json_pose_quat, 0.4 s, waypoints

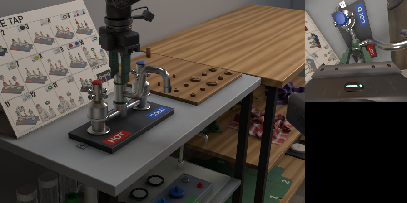R 169 608 137, 0 -1 -100, -89 -46 0, 36. Base. Camera -926 768 546, 89 -20 -40, -21 -98 1
{"arm": {"position": [0.169, 0.608, 0.137], "rotation": [0.003, 0.854, -0.520, 0.002], "gripper": 0.036}, "base": [0.000, 0.000, 0.000]}

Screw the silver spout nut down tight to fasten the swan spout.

{"arm": {"position": [0.168, 0.606, 0.200], "rotation": [0.002, 0.854, -0.520, 0.002]}}
